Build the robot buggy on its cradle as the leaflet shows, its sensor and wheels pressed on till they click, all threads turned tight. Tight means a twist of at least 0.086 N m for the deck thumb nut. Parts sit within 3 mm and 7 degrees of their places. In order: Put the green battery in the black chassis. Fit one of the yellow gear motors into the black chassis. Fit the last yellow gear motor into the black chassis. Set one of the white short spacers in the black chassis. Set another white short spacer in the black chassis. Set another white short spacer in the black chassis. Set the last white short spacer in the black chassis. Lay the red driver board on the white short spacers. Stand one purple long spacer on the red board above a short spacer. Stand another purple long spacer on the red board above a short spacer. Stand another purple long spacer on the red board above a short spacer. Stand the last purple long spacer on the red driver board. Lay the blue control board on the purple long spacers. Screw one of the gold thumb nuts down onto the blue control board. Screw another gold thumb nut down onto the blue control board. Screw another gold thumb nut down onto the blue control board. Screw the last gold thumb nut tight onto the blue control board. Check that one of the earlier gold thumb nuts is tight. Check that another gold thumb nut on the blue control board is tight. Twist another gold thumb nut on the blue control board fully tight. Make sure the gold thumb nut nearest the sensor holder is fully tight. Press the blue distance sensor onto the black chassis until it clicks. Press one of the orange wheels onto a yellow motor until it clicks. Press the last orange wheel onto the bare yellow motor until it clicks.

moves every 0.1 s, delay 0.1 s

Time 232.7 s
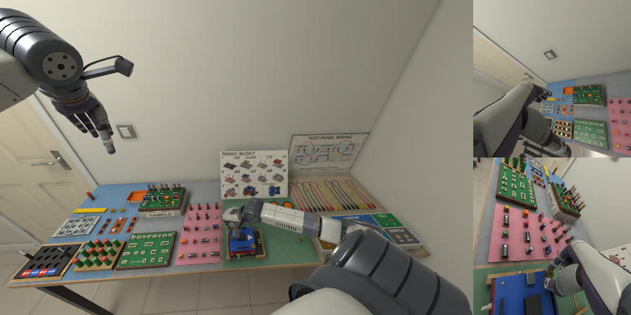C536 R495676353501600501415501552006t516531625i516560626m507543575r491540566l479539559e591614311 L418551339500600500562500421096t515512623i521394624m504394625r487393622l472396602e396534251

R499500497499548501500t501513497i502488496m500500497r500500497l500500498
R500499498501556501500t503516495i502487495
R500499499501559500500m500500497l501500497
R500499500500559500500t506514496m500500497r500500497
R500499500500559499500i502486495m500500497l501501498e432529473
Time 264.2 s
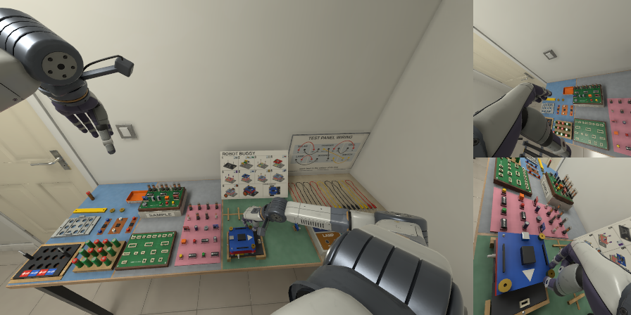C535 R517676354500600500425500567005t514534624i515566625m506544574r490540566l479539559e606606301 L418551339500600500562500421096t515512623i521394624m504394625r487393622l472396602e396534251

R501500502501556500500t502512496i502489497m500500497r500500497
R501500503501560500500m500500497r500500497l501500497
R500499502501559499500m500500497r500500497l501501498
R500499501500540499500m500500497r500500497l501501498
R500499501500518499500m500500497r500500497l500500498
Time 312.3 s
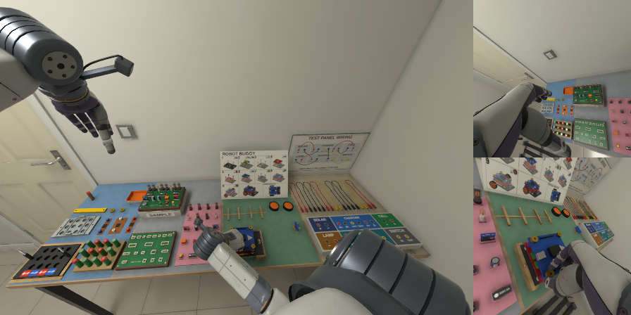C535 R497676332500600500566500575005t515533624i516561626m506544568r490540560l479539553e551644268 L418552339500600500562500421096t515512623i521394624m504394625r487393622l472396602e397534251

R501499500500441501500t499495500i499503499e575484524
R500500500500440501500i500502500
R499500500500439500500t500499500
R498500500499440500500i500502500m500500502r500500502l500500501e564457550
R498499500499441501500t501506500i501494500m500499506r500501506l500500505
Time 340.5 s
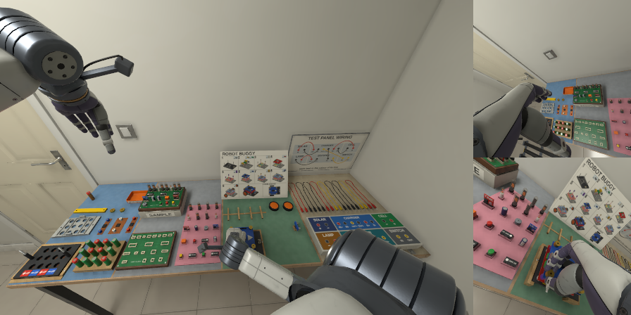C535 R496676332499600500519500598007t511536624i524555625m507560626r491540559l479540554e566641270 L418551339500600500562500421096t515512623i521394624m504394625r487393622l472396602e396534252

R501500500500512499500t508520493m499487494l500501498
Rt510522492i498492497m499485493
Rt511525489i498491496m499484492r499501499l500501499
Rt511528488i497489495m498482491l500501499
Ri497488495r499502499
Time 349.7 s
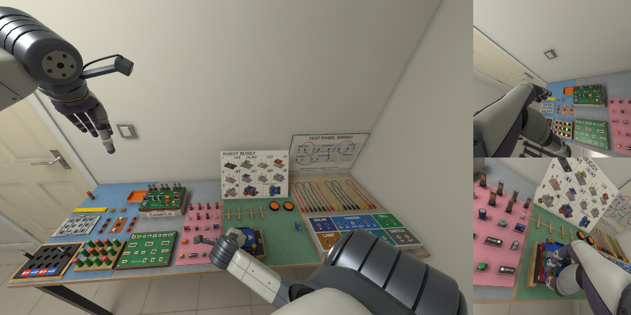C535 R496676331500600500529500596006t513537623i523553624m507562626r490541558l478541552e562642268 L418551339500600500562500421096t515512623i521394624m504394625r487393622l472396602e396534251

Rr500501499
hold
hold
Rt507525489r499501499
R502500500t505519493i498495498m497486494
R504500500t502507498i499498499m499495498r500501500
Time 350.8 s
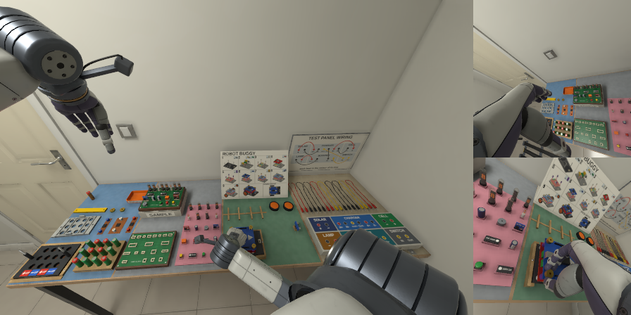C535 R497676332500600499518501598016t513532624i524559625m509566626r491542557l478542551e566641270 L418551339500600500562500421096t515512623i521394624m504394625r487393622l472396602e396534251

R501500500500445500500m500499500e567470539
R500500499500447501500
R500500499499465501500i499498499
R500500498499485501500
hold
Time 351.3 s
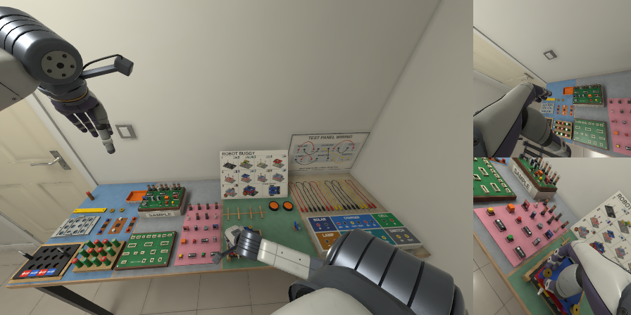C536 R497676332500600499453501588017t513531624i524561625m509565626r491542557l478542551e588629285 L418551339500600500562500421096t515512623i521394624m504394625r487393622l472396602e396534251

hold
Ri500496498
Rt502504501i500501501m497493500r499499509l501497509
Ri500502501
Rt501504500m498493499
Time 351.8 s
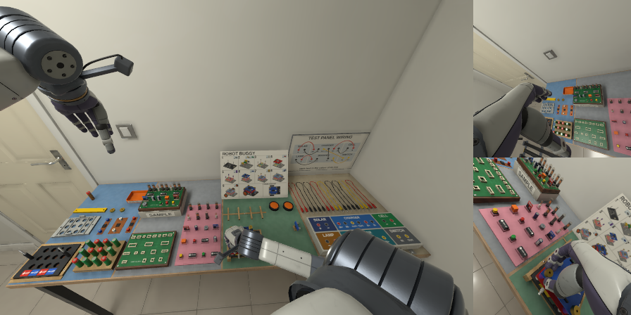C535 R497676332500600499452501588013t514533625i524562626m507560626r490540564l479539558e589629285 L418551339500600500562500421096t515512623i521394624m504394625r487393622l472396602e396534251

Rt501500500m499494500
Rt501506498i499496499m500497499
Rt502517494i498491497m499493496r500500498l500500498
Rt502518494i499491497m499493495r500500497l501500497
Rt502520493i499490497m499491496
R499499500500512500500t502521492m500491496r500500497l501501497
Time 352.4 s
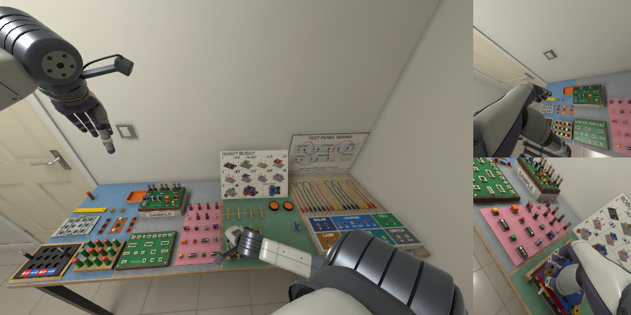C535 R497676331500600499452501588008t515536624i524561625m506557625r490540564l479539558e589629285 L418551339500600500562500421096t515512623i521394624m504394625r487393622l472396602e396534251

R499500501500532500500m500492496r500500497
R499500500500548500500t502521492i497489496m500491496l500500498e445533461
R500500500500555499500t504524490i497488495m499489494r500500497l500500498
R499499499500544499500t507526488i497486494m499488494l500500498
R499499500500523499500t509526488i497485494m500491495r500501497l500501498
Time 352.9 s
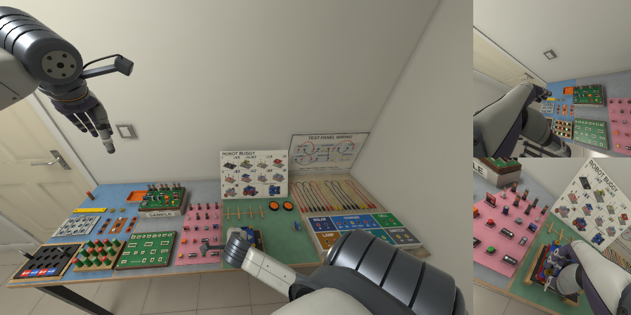C535 R497676332499600499517501599004t510539623i525560625m505554624r490540560l479540554e565642269 L418551339500600500562500421096t515512623i521394624m504394625r487393622l472396602e396534251

Rt510522491i496486495m500493497l500501498
Rt511523490i496485494m500492496r500501498
Rt511524489r500501498l500501499
Rt511525489i496484494l500501499
Rr500501499
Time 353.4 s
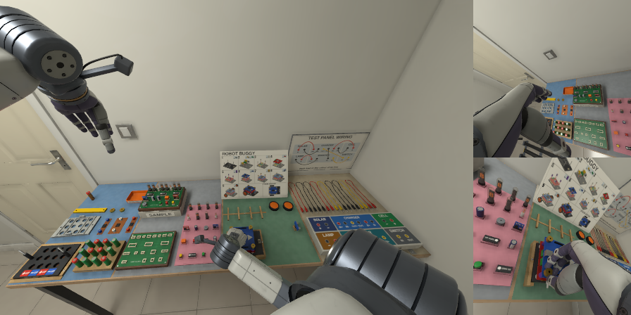C535 R497676332500600499528501596003t510539623i525560625m505553623r490542557l478541552e562642268 L418551339500600500562500421096t515512623i521394624m504394625r487393622l472396602e396534251

hold
Rt512525488i496483493r500501500
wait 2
Rt510519492i498487495m500495498
Rt504507498i499495498m500498499
Rt500499500i500501500m500501500
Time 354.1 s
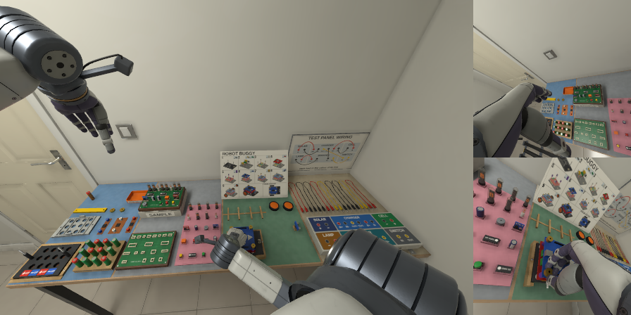C535 R497676332500600499528501596003t510539623i524561625m505553623r490543556l478542551e562642268 L418551339500600500562500421096t515512623i521394624m504394625r487393622l472396602e396534251

Rt500497500i499503500m500503500
Rt500496500i500505500m500505500
Rt503493500i500506500m500509501r500498503l500500503
Rt505494501i500503500m501510502r500497504l500499503
Ri500498500m501506501r500498506l501498506
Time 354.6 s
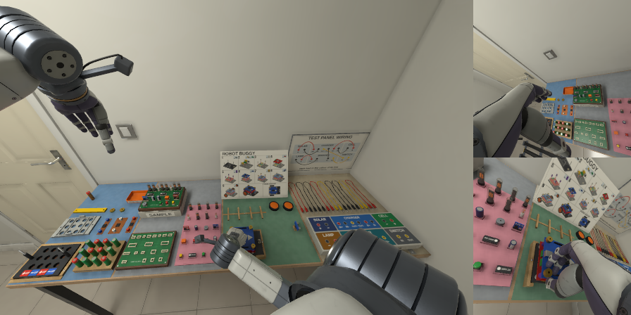C535 R497675332500600499528501596017t511532623i524567625m505561624r490541558l478541553e562642268 L418551339500600500562500421096t515512623i521394624m504394625r487393622l472396602e396534251

Rm501502501l501499503
Rl500500503
Rm500499500r500500502l500500502
R499500500500489500500r500500502
R499500500500468500500r500500502e542487519
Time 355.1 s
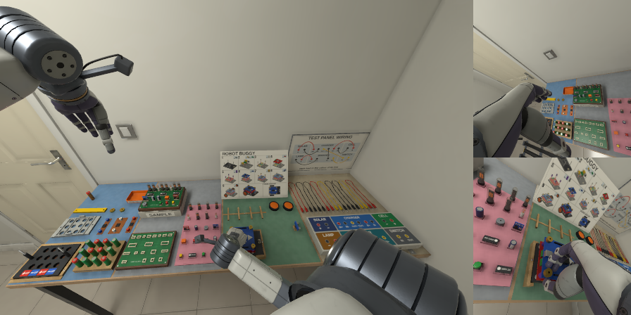C535 R497675332500600499527501596020t514529624i524564625m506564625r490540564l478540558e564642269 L418551339500600500562500421096t515512623i521394624m504394625r487393622l472396602e396534251

R500500500500451500500r500500502l500500501
R502500500500444501500
R501500500500456501500e551467538
R500499499500477501500l501499501
hold
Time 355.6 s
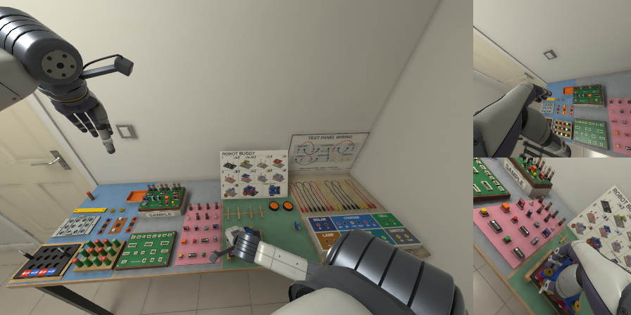C535 R497676332501600500454501589020t514529624i524564625m506564625r490540566l478540559e587629285 L418551339500600500562500421096t515512623i521394624m504394625r487393622l472396602e395534251

hold
hold
Rt501505500i500495500m500496500
hold
Ri500495500m500495500
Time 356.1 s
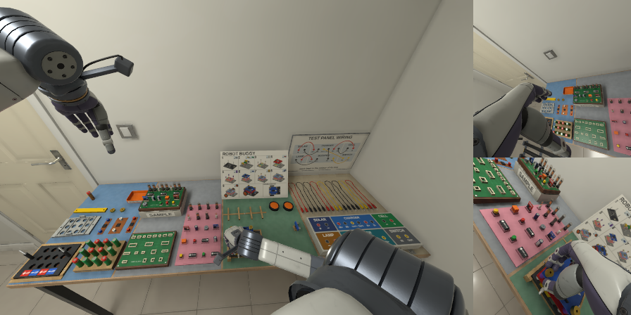C535 R497676332500600500452500588016t515531624i524562625m506563625r490540566l479539560e589629286 L418551339500600500562500421096t515512623i521394624m504394625r487393622l472396602e396534251

Rt500504500i499500500m500501500
Rt500503499i499497499m500499499
Rt501513495i498492497m499494497r500500498l500500498
Rt503522491i498487495m499488495r500500497l500500497
Rt503525489i498486494m499487494l501500497
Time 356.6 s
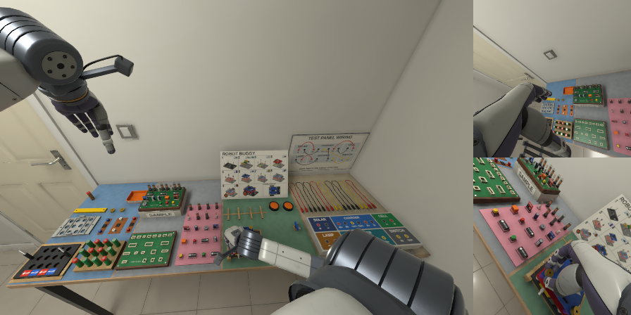C535 R497676332500600500452501588009t515535624i524560625m506560624r490540565l479539559e589629286 L418551339500600500562500421096t515512623i521394624m504394625r487393622l472396602e396534251

R500500500500504500500i498486495r500500497l501501497
R500500501500522500500t503525489i497486495m500489495r500500497
R500500501500541500500t503525489r500500497l500500498
R500500500500553500500t504526488i496485494r500500497l500500498e437533460
R500500500500552499500i497486494m500488494l500500498
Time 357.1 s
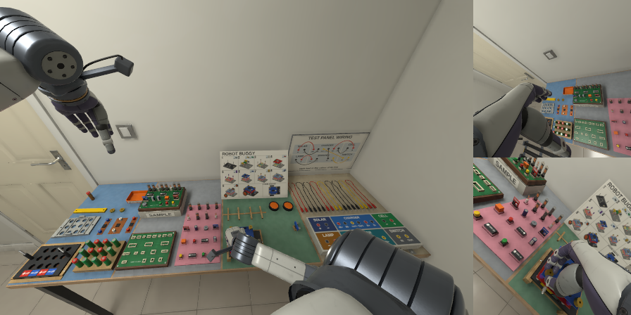C535 R496676332499600499488501599007t512537623i524558625m506559625r491540560l479539555e573639273 L418551339500600500562500421096t515512623i521394624m504394625r487393622l472396602e396534251

R501500499500534499500t508526489r500501497l500501498
R502500499500513499500t511526489i497488495m499485493l500501498
R502500501500495501500
Rt513526489r499501499l500501499
hold
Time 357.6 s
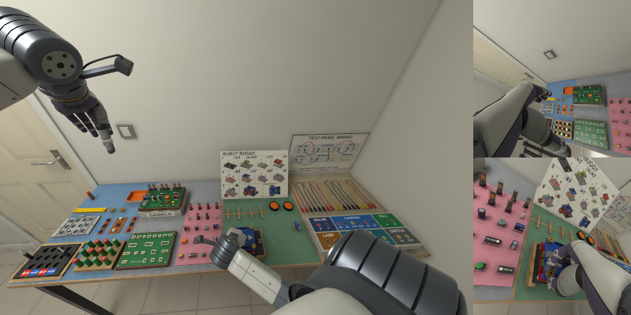C535 R496676332499600499523501597006t509537623i524556624m506560625r491541557l479541552e564642269 L418551339500600500562500421096t515512623i521394624m504394625r487393622l472396602e396534251

R501500501500499499500t513527488r499501499l500501499
hold
R500500500500500501500t514527488r500502499
hold
hold
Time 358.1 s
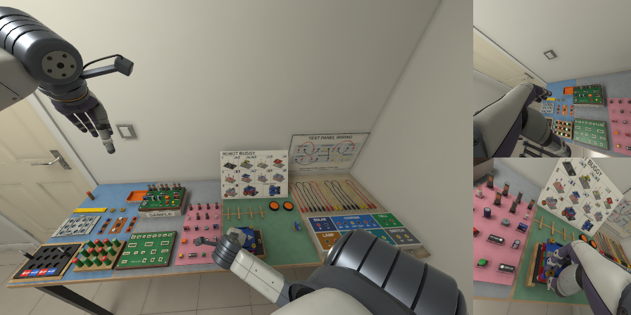C535 R496676332498600500522501597007t510537623i524556624m506560625r490543556l478542551e564642268 L418551339500600500562500421096t515512623i521394624m504394625r487393622l472396602e396534251

Rt515527488i497488495
Rt511520493i498491497m499489495
R501500501500500499500t503506499i499497499m500497499
R501500501500499499500t499499500i500501500m500501500
Rt500497500i500503500m500504500
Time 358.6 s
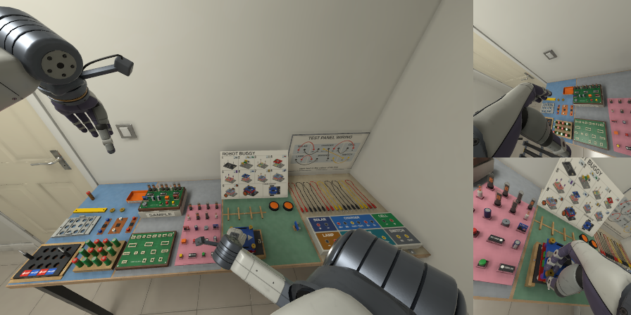C535 R496675332499600500522501598008t510535624i524557625m506560625r490543556l478542551e564642269 L418551339500600500562500421096t515512623i521394624m504394625r487393622l472396602e396534251

R501499501t501497500i500504500m500504500
R501493501500498500500
R500488504500495500500t501498500i500502500m500501500
R499489510500490500500i500502500m500499500
R498493516500486500500t502498500i500502500m500499500r500499502l500499501
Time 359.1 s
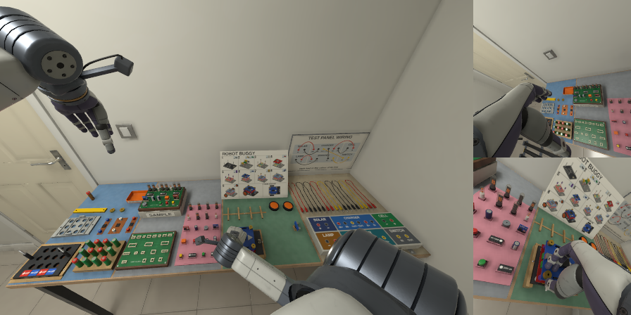C535 R496672333499600500516501599016t510532624i524561625m506564625r490543556l478542551e566641272 L418551339500600500562500421096t515512623i521394624m504394625r487393622l472396602e396534251

R498496520500482500500t503498500i499502500m500500501r500498506l501498505
R499497522500481499500t503498501i499502501r500498504l500498504
R499499522500481499500t503499501m500501500r500499506l501499506
R498500523500481500500r500499505
R498501522500481500500l501500504
